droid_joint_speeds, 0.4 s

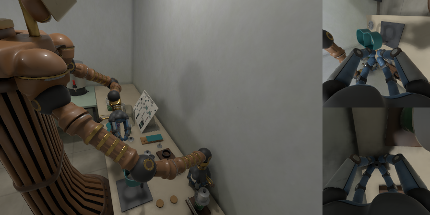R joints 46 58 -85 56 58 -73 -123, 794 -440 21, 6 -2 -100, -72 69 -6, 24, tips 0 -20 179, 23 0 179, 0 23 179, -21 0 178. L joints 41 60 -108 141 45 -57 62, 365 -154 302, 4 -74 -67, -74 43 -52, 13, tips 0 16 179, 16 0 179, 0 -16 179, -16 0 179. Torso joints 428. Base. Camera 237 -869 948, 40 77 -50, 91 -40 10

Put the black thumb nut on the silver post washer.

[0.22, 0.07, -0.08, 0.53, 0.01, -0.26, 0.15, 0.95, 0.000, 0.000, 0.000, 0.000, 0.000, 0.000, 0.000, 0.000, 0.000, 0.000, 0.000, 0.000, 0.00, 0.00, 0.00, 0.00, 0.00, 0.00, 0.00, 0.93, 0.000, 0.000, 0.000, 0.000, 0.000, 0.000, 0.000, 0.000, 0.000, 0.000, 0.000, 0.000, 0.000, 0.000, 0.000, 0.000]
